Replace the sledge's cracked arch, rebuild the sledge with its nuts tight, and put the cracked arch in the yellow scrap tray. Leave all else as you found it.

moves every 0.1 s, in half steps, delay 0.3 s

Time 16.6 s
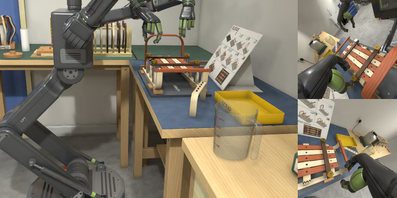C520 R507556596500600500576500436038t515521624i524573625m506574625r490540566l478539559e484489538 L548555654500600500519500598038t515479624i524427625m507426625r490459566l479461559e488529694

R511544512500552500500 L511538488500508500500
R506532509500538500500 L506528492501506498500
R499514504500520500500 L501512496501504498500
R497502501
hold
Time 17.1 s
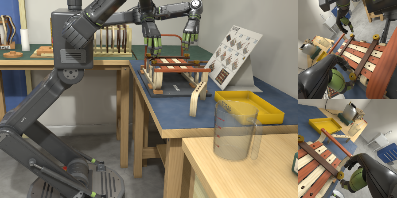C520 R511572600500600500523500403038t515521624i524573625m506574625r490540566l478539559e491492559 L553572649499600500531501595038t515479624i524427625m507426625r490459566l479461559e493536679

hold
R498518499 L496518499
R497534498t501512498i500494499m500494498r500500498 L494534498t501488498i499506499m499506498r500500499
R496524499t500502500i500497500m500497500r500500499 L493526500t500498500i500503500m500503500r500501500
R497506501t501518496i499491499m500491498r500501499l500500499 Lt501483496i499508499m499509498r500500499l500500499
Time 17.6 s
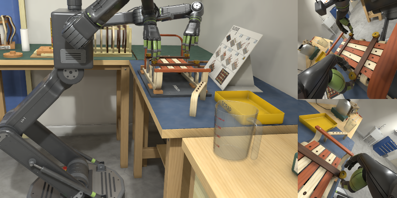C520 R511574600500600500518500402038t515521624i524573625m506574625r490540566l478539559e492493560 L554573649500600500532500595038t515479624i524427625m507426625r490459566l479461559e493537679

Rt499496501i500501501m500501501r500500501l501500500 Lt499504501i501499501m500499501r500500501l501500500
hold
Rt500492501i501504500m500504501l500500501 Lt500508501l500500501
Rt500497501i500502500 Lt500503501
R501498498
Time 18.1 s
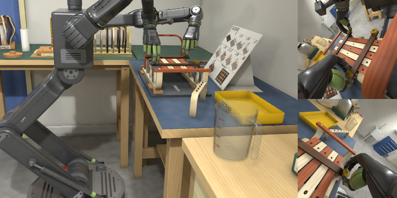C520 R510578600500600500518500402026t515527624i523569625m506568625r490540566l479539559e493494560 L553577649500600500532500595027t515473624i523432625m506432625r490460566l479461559e493539682

Lt500499500
Rt500501500i500499500
hold
hold
R498498499500498500500t500507500i500494500m500494500 Lt500494500i500507500m500506500
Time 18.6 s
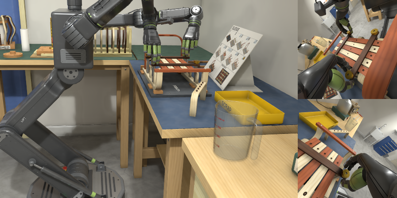C520 R511578600500600500518500402033t515523625i524571625m506571625r490540566l478539560e493494560 L553577649500600500532500595033t515477624i524430626m506429625r490460566l478461560e493539682

Rt500513500i500488500m500488500 L497498501500498500500t500488500i500513500m500512500
R498498499500498500500i500488500m500488500 Lt500488500i500509500m500512500
R497498498500494500500t501505498i500500499m500501499r500500499 L497498501500494500500t500500499i499503499m500501499
R498500499500476500500t502514495i499498498m499498497r500500497l501500498 L497500501500474500500t501491497i498505498m500504497r500500499l501500499
R497500501500456500500t502523491i498494496m499495495 L497500501500454500500t502482494i498509497m500508496r500500497l501500497
R497498501500442500500i498491497m500493497r500500497l501500497 L496498502500444500500t503476492i498512496m499511495e473506586
R498496499500432500500t500521493i498488496m500491497r500500497e489492466 L497498501500434500500r500500497l501500497
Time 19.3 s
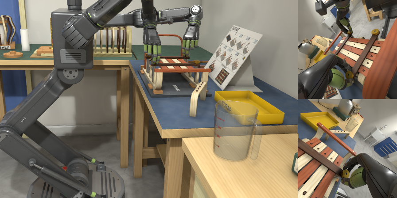C520 R511578600500600500521500402021t515527626i524563626m507564626r490540566l478539560e493494560 L553577649499600500530500595021t515473625i524437626m506436627r490460566l478461560e493539683

R499496497501426498500t499514496i499490497m500494498r500500497l501500497 L497496501500426500500m499512495r500500497
R498496499501424498500i499490498m500494498r500500497 L497496501498422499500r500500497l501499498
R498498499500424500500r500500497l500500498 L498496499498422499500r500500497l500500498
R498498499500424500500r500501497l500500498e490510430 L498496499501422498500
R496498499500434500500 L498496499501432498500r500499497l500500498
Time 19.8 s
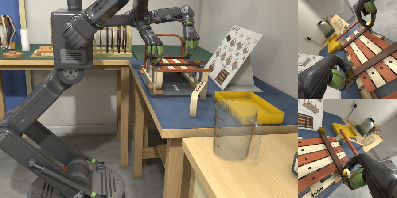C520 R511578600500600500574500433020t516530624i523565625m506564624r490540561l479539555e491493548 L553578649499600501469499595018t514470624i524438626m505436625r490460562l479461556e483540709

R496498499500462500500l500501498 L497496501498460499500e492476509
Rt500516495r499501499
Rt500515495 Lr499499498l500499499
Rr499501499l500501499
Rr500501499
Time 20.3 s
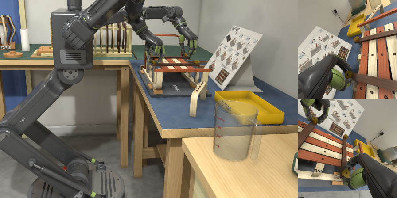C520 R511578600499600500598501480020t515530624i524565626m506564625r491541557l479540552e489495536 L553577649500600500424500565018t514470624i524438626m505436625r490459558l479461553e478534714

Rr500502499l500501499 Lr500498499l500499499
hold
R497498501
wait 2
R497498501502464501500 L497496501500464500500
R497498501502428501500t500514496i499492497m500495498 L497496501500428500500t504480493m500510496
R497498498501412498500e477546402 L497496498502414501500t504481494i498511496e506468480
